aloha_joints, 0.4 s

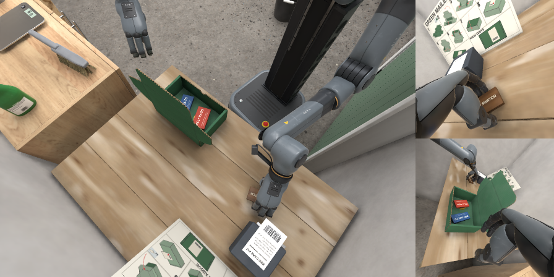R joints 64 74 -67 100 105 -49 -32, 612 -218 208, 5 -4 -100, 44 90 -1, 40, tips 17 19 123, 26 75 125, 6 75 125, -15 75 121. L joints 16 16 -2 79 -6 -64 40, 624 377 16, -1 0 -100, -85 -52 1, 55, tips 17 -9 124, 26 -79 125, 6 -82 124, -16 -81 121. Torso joints 711. Base. Camera 783 318 754, -20 -27 -94, -76 65 -2
[0.277, 0.275, -0.043, 1.374, -0.112, -1.124, 0.700, 0.57, 0.017, -0.009, 0.124, 0.026, -0.079, 0.125, 0.006, -0.082, 0.124, -0.016, -0.081, 0.121, 1.117, 1.294, -1.168, 1.753, 1.832, -0.847, -0.563, 0.42, 0.017, 0.019, 0.123, 0.026, 0.075, 0.125, 0.006, 0.075, 0.125, -0.015, 0.075, 0.121, 0.711, 0.000, 0.000, 0.000]

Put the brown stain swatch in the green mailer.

[0.277, 0.275, -0.043, 1.373, -0.111, -1.124, 0.700, 0.43, 0.017, -0.015, 0.124, 0.026, -0.071, 0.125, 0.006, -0.074, 0.124, -0.015, -0.073, 0.121, 1.118, 1.294, -1.168, 1.753, 1.832, -0.847, -0.563, 0.41, 0.016, 0.019, 0.123, 0.026, 0.075, 0.125, 0.006, 0.075, 0.125, -0.015, 0.076, 0.121, 0.711, 0.000, 0.000, 0.000]
